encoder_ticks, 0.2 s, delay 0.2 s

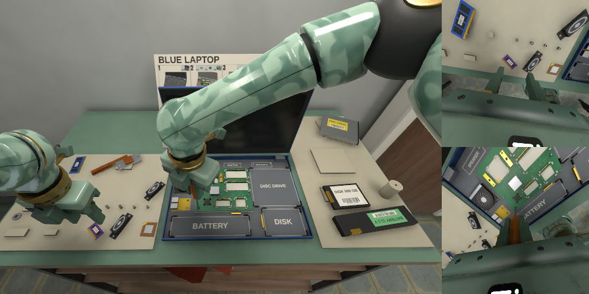R joints 118 -3 -118 98 129 -70 140, 386 57 100, -1 0 -100, -49 -87 0, 16. L joints 105 74 -112 136 108 -93 88, 332 296 82, 0 0 -100, -5 -100 0, 47. Torso joints 323. Base. Head -1 47. Camera 151 -1 508, 68 -1 -73, -1 -100 0
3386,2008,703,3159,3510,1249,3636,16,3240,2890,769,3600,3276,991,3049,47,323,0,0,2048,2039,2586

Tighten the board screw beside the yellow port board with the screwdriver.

3349,2033,751,3160,3490,1184,3413,10,3240,2890,769,3600,3276,991,3049,47,323,0,0,2048,2038,2587
